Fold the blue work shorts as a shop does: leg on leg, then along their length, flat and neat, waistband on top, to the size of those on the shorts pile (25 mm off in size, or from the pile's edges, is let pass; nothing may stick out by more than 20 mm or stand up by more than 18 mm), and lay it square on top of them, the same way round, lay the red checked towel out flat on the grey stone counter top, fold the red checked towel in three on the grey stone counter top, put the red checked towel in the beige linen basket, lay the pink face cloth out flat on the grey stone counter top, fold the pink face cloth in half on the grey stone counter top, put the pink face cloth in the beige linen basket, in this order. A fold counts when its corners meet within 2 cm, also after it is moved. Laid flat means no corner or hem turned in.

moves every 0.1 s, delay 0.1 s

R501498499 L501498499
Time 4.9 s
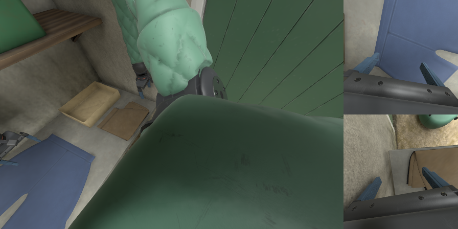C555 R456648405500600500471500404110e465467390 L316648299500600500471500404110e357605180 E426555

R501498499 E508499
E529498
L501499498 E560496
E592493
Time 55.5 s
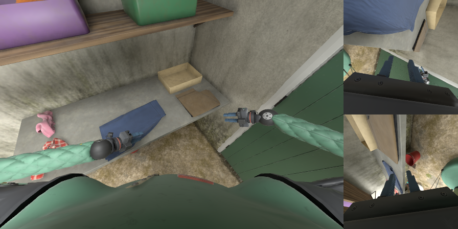C554 R586655355428557539539580454031e691578235 L455656325564555553543417535039e309586251 E500555

R493503502489508506500e495520501
R491504502489509507500e494521501
R490504502488509507500e493522502
R489505502486510508500e492524503
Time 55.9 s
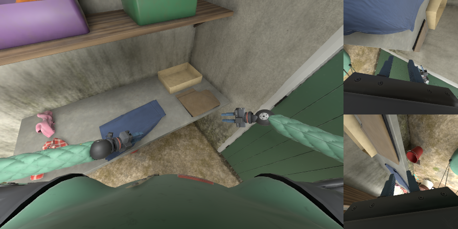C554 R583657356427556539524574438031e689585235 L455656325564555553543417535039e308586251 E500555

R488504503485510508500e492524504
R486505503485510508500e491524505
R485504505484511509500e490525506
R483505505484511509500e489527507
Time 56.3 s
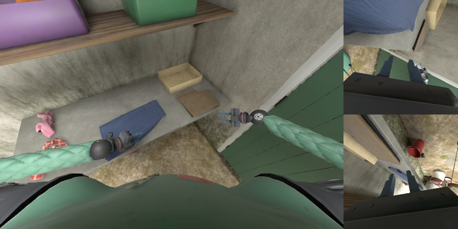C554 R578659358426556538505560420031e686594236 L455656325564555553543417535039e309586251 E500555

R482504505483511509500e489527508
R481504505482511509500e488525510
R480504506482512509500e487525511
R478504506481512509500
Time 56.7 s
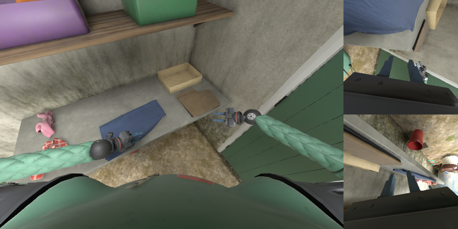C554 R572662360424554536486541410031e681604239 L455656325564555553543417535039e309586251 E500555

R477503507481511509500
R476501507482511509500
R474502507481511509500
R475501508481511509500
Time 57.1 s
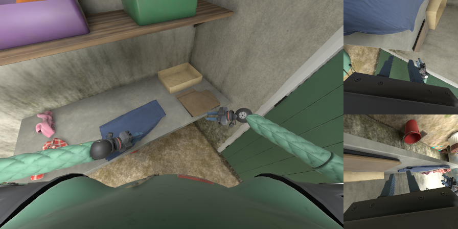C554 R561664364423553534463506407031e676615244 L455656325564555553543417535039e309586251 E500555

R474500508481511509500
R473499508481511508500
R472499508481511507500
R472498508481510507500e482519522
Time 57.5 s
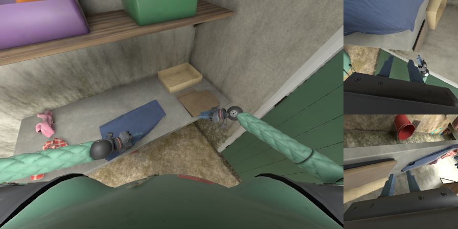C554 R549665368421552532450475417031e669624251 L455656325564555553543417535039e309586250 E500555

R471497507481510507500e483517523
R472496507482510507500e482516522
R472496507482510506500e481516522
R472495507483509506500e481514523
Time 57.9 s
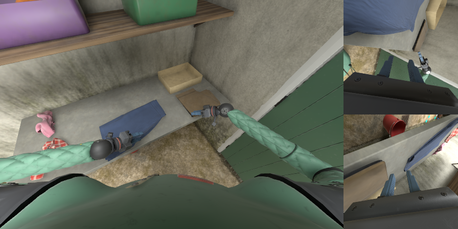C554 R537664372420552529443448437031e662632259 L455656325564555553542417535039e309586250 E500555

R473495507484509505500e481513522
R474495506484508505500e481512522
R474494506484508505500e482511522
R476493505485508504500e483510521
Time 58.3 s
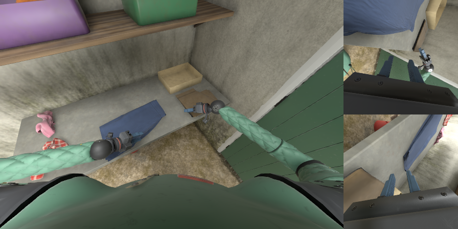C554 R525663376419552527441430460031e655637268 L455656325564555553542417535039e309586250 E500555

R477493504487507503500e483509520
R477493504488507503500e483508519
R479493504488507503500e484506518
R481493503489506503500e486505517
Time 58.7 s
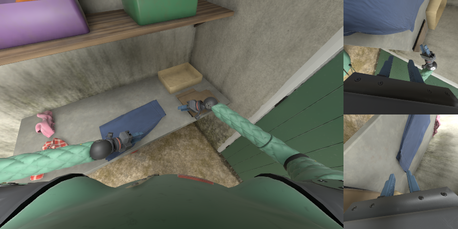C554 R514660378419553525442420483031e648641276 L455656325564555553542417535039e309586250 E500555

R483494503490505503500e487504516
R485494503491505502500e488504515
R486495502492505502500e489503513
R488495501493504502500e489503512
